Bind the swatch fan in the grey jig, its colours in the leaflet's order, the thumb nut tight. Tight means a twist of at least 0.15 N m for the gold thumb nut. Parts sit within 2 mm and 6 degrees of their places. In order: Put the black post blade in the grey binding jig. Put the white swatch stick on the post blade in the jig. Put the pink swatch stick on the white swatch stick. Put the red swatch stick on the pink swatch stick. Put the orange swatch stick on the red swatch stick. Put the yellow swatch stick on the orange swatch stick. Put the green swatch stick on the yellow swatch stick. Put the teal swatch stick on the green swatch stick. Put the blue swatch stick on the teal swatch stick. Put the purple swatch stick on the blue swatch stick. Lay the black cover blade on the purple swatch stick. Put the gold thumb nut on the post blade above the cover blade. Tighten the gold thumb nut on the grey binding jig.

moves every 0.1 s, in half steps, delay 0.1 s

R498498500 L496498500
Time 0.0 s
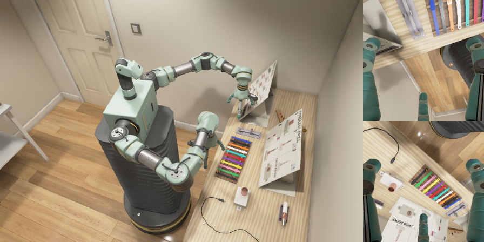C547 R515754435500600500523500597142t500418647i571541647m429541647e482706374 L568761521500600500478500402142t500582647i571459647m429459647e520709573

hold
hold
L498496500
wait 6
B504501497
B513505490
B524509482
B530511477
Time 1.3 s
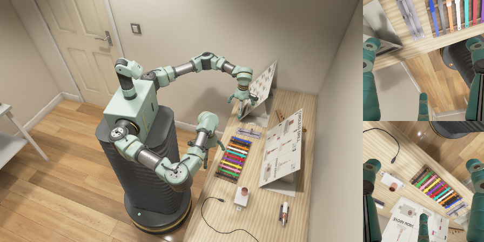C547 R515754434500600500524500597142t500418647i571541647m429541647e483706373 L570760520500600500477500403142t500582647i571459647m429459647e524709571

B530510478
B522507484
hold
hold
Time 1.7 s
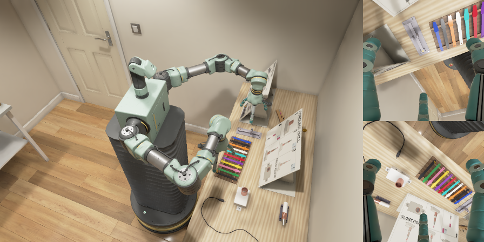C547 R528755429499600500530500595142t500418647i571541647m429541647e488706370 L587762511499600500471500404142t500582647i571459647m429459647e541709566

hold
hold
hold
hold
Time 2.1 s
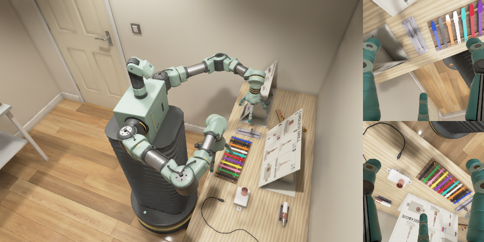C547 R523753429501600500530500595142t500418647i571541647m429541647e488706370 L583759511501600500471500404142t500582647i571459647m429459647e541709566

hold
hold
hold
hold
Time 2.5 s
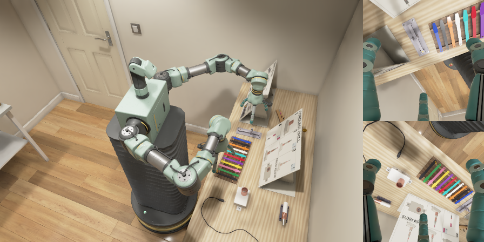C547 R526755429499600500530500595142t500418647i571541647m429541647e488706370 L586761511499600500471500404142t500582647i571459647m429459647e541709566

hold
hold
R485500483 L487502479500480500500t500495500i495503500m504503500
R465498464 L471506458500456500500t500488500i489506500m511506500
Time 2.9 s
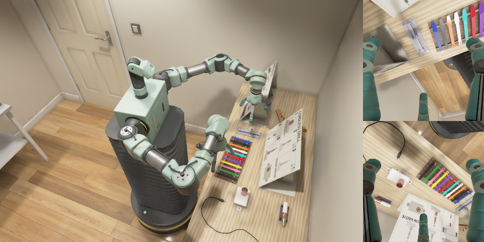C547 R525754429500600500530500595142t500418647i571541647m429541647e488706370 L585760511500600500471500404142t500582647i571459647m429459647e541709566

R440496440 L453508433500432500500t500488500i490506500m510506500
R425496425 L442508418500416500500t500490500i491505500m510505500
R414498414 L438510410500408500500t500494500i490506500m509505500
R412498410 L438512408500404500500t500495500i490506500m510506500
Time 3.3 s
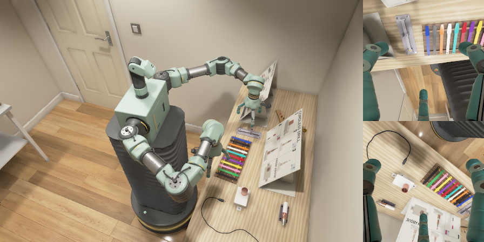C547 R515754418500600500530500595142t500418647i571541647m429541647e475706358 L578762499500600500513500401120t500568647i559466647m441466647e543714559

R414498410 L440514410500404500500t500495500i490506500m509506500e513544431
R414498414 L442514410500404500500t500494500i490506500m510506500
R416498416 L442514412500404500500t500493500i490506500m510506500e509534423
R420498421 L440514412500404500500t500492500i490506500m510505500e507524419
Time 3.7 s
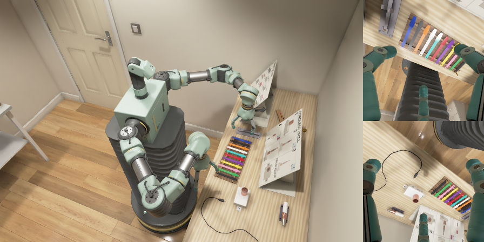C547 R502754404500600500530499595142t500418647i571541647m429541647e459707349 L568765485500600500561500420100t500562647i548472647m451472647e545720550

R436496436 L440516412500406500500t500491500i490506500m510506500e503518424
R453498455 L440524414500406500500t500491500i490506500m510506500e501518420
R474498478 L444530418498404500500t500491500i489506500m510506500e497522426
R489498493 L446538419498404500500t500491500i489506500m511506500e493526426
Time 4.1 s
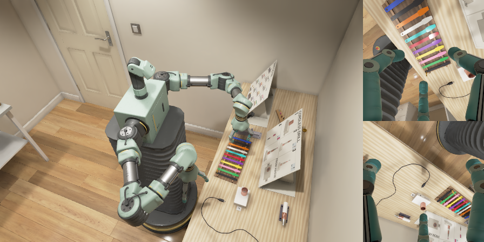C547 R489754390500600501530499595142t500418647i571541647m429541647e438708343 L557769467500600501597500474072t500551647i535480647m464480647e546724533

L449546423498404500500t500488500i489506500m511506500e489534427
L449554425500404500500t500488500i489506500m511506500e485538425
L449560429500404500500t500487500i495503500m505503500e483538429
L451566433500404500500t500487500i495503500m505503500e481536433
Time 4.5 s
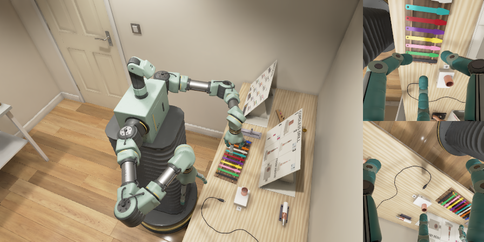C547 R489754390500600500530500595142t500418647i571541647m429541647e438708343 L549777454500600500597500526047t500539647i524486647m475486647e544729523

L456570437498406500500t500487500m504502500e480538439
L460572445498408500500t500497499i493504498m507504498e478538443
L469562454498422500500t500490496i485509493m516509493e479534453
L476548468500440500500t500497500i500500499m501500500e481526463
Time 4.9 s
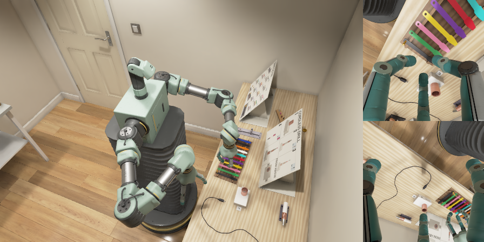C547 R489754390500600500530500595142t500418647i571541647m429541647e438708343 L540791441500600500561500579028t500525647i517490646m482490646e540737510

L487526483500464498500
L492510495i508495503m492496503
Lm496498501
hold
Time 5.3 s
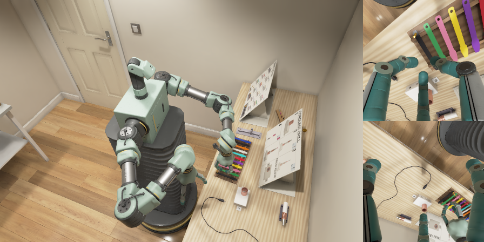C547 R489754390500600500530500595142t500418647i571541647m429541647e438708343 L538796437500600501543499590025t500522647i517490645m483490646e538738507

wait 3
R498496504 L498496504
R496494504
L498494504
hold
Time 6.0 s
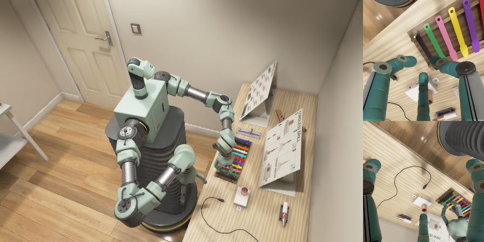C547 R489754390500600500530500595142t500418647i571541647m429541647e438708343 L538796437500600500543500590027t500522647i519489646m481489646e538739508

hold
hold
L494514500
L492532499
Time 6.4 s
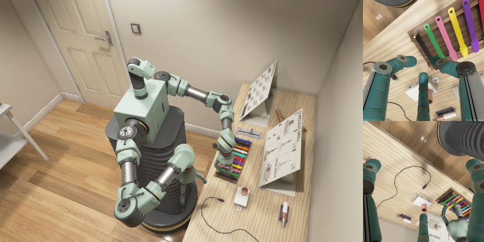C547 R488754390500600500530500595142t500418647i571541647m429541647e438708343 L538796437500600500543500590027t500522647i519489646m481489646e538738508

L492554499
L496564500e490528495
L496560502e490526495
L498544502e492518497
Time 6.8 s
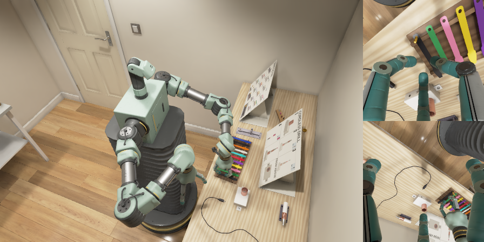C547 R488754390500600500530500595142t500418647i571541647m429541647e438708343 L537805437500600501543499590027t500522647i519489646m481489646e537743507

L498524502
L498508502
hold
hold
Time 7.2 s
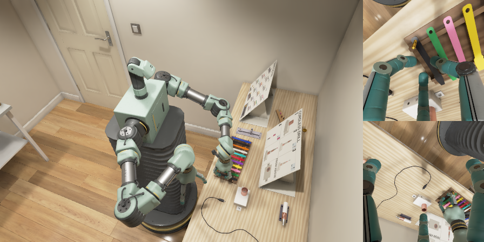C547 R488754390500600500530500595142t500418647i571541647m429541647e438708343 L537810437500600500543500590027t500522647i519489646m481489646e536745507

L498508502
L500516502
L500518502
L498512502
hold
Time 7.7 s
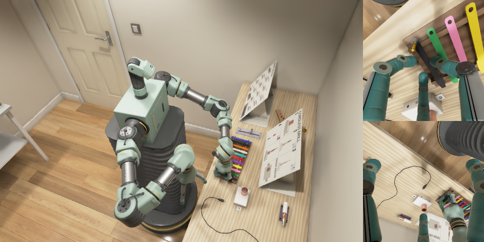C547 R488754390500600500530500595142t500418647i571541647m429541647e438708343 L537813437500600500543499590027t500522647i519489646m481489646e535747507

L498500500
L498498498
L496498496
L498500500
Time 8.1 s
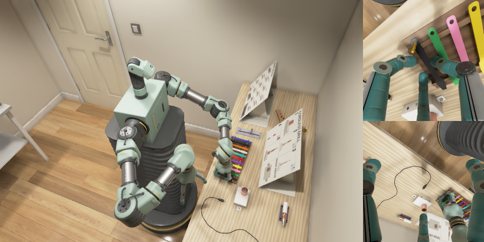C547 R488754390500600500530500595142t500418647i571541647m429541647e438708343 L537814436500600500543500590027t500522647i519489646m481489646e535748506

L500502506
L501506508
L500508506
L498506504
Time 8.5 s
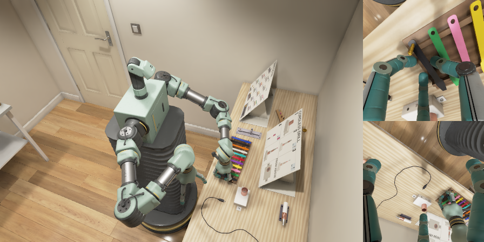C547 R488754390500600500530500595142t500418647i571541647m429541647e438708343 L537814436500600500543500590027t500522647i519489646m481489646e535748506

L498504502
hold
hold
L498496502t500495500i498502501m503502500
L498494502t500494500i497502501m504502500
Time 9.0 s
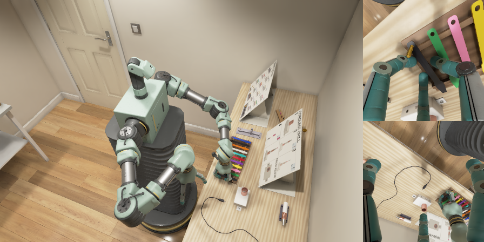C547 R488754390500600500530500595142t500418647i571541647m429541647e438708343 L537816436500600500543499590027t500522647i518489646m481489646e534749506

Lm504502500
L498494502t500494500i495503500m504502500
Lt500499500i495503500m504503500
Li494504499m500501500
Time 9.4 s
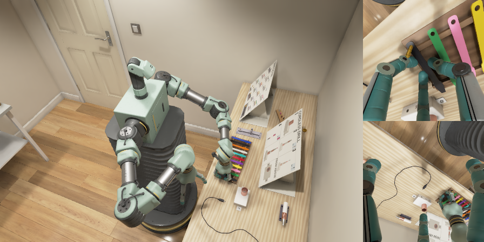C547 R488754390500600500530500595142t500418647i571541647m429541647e438708343 L537815436500600500543500590019t500516648i515491648m485491647e535748506

Lt500500499i494504499
Lt500496499i498502499m502502499
Lt500492497i496503497m507504497
hold
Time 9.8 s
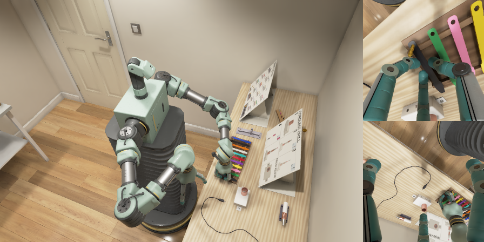C547 R488754390500600500530500595142t500418647i571541647m429541647e438708343 L537815436500600500543500590016t500517648i512492648m485491647e535748506

Li496504497m506504497
L498494502m503504498
L498480502
L500462504
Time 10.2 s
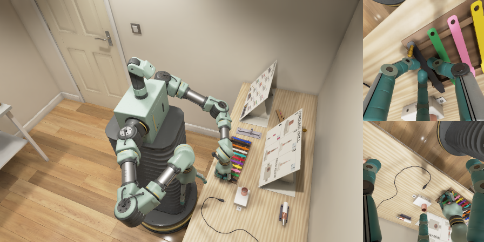C547 R488754390500600500530500595142t500418647i571541647m429541647e438708343 L537815436500600500543500590013t500516647i511492646m489492646e535748506

L505438516
L514422531
L532434560
L548458587i498505498m502505498
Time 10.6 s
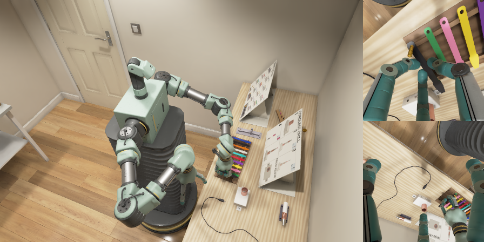C547 R488754390500600500530500595142t500418647i571541647m429541647e438708343 L538806438500600500543500590013t500516647i511492646m489492646e538743509

L557482604500498502500
L560494610
L562498610500496500500
R498498502 L562498610
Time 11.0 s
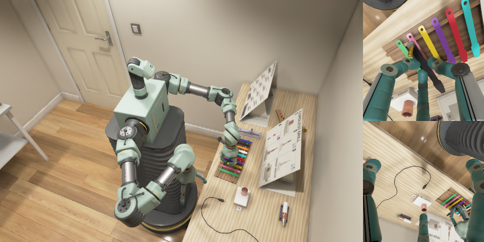C547 R488754390500600500530500595142t500418647i571541647m429541647e438708343 L547801455500600500543500590013t500516647i511492646m489492646e542739525

L560496610i498505499m501505499
L560496610500498500500
L562498610i495504497m504503498
L562498610500496500500
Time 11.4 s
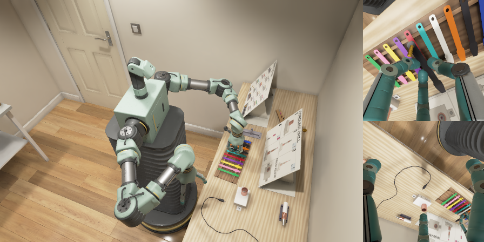C547 R488754390500600500530500595142t500418647i571541647m429541647e438708343 L559801474500600500541500591013t500516647i511492647m488492646e543737543

L562498610
L560498610500496500500
L560498610i497504498m503504498
L560498610
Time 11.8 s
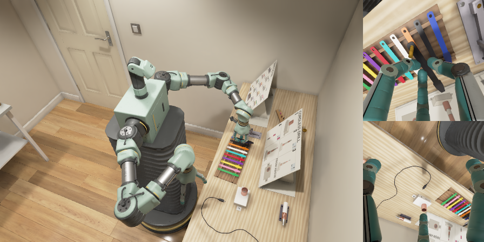C547 R489754390500600500530500595142t500418647i571541647m429541647e438708343 L570801494500600500540500592012t500516647i510492646m489492646e541735558

L559498606502498500500
L555502598
L541512575
L525520550
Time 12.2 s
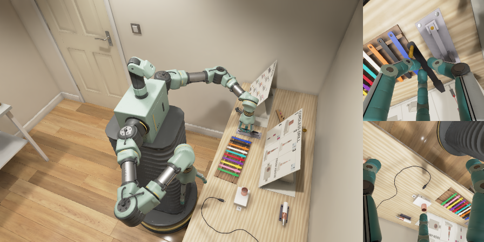C547 R488754390500600500530500595142t500418647i571541647m429541647e438708343 L582802514500600500538500592012t500516647i510492646m489492646e538733570

L510518525
L503508510
hold
hold
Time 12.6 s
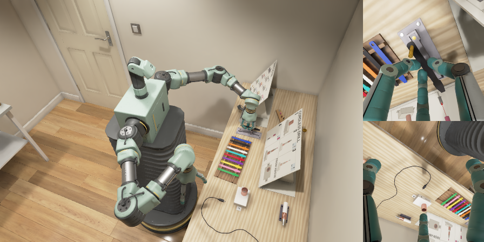C547 R489754390500600500530500595142t500418647i571541647m429541647e438708343 L585805519500600500538500592012t500516647i510492646m489492646e538734570

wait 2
L498496498
hold
L498498498
hold
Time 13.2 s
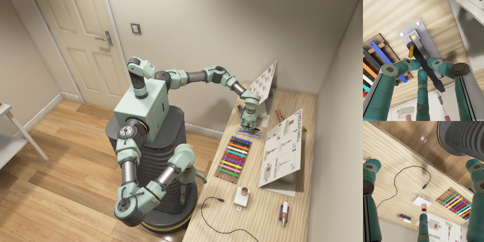C547 R489754390500600500530500595142t500418647i571541647m429541647e438708343 L585804519500600501538500592012t500516647i510492646m489492646e538734570

hold
hold
L496506502
L494516504
L494522504
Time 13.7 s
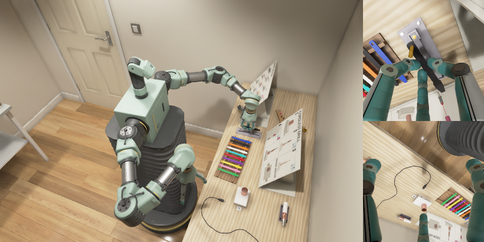C547 R489754390500600500530500595142t500418647i571541647m429541647e438708343 L584805518500600501538500592012t500516647i510492646m489492646e538734570

L496520502
hold
L498504500
hold
